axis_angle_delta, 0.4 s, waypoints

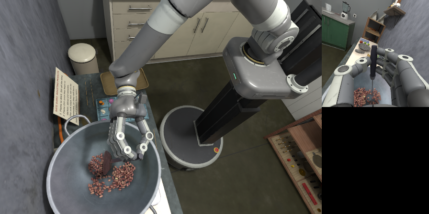R 591 373 428, -6 99 -16, 93 11 36, 9, tips 0 -22 175, 30 11 178, 0 11 178, -30 11 178. Base. Camera 615 505 950, -21 -47 -86, -98 11 18

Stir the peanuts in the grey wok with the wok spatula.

position: 1.5 0.3 1.5; rotation: 0.91 -0.42 0.00 12.8; gripper: 0.0; thumb: 0.0 2.8 -1.3; index: 0.0 -1.5 -0.7; middle: 0.0 -1.9 -1.0; ring: 0.0 -1.4 -0.6
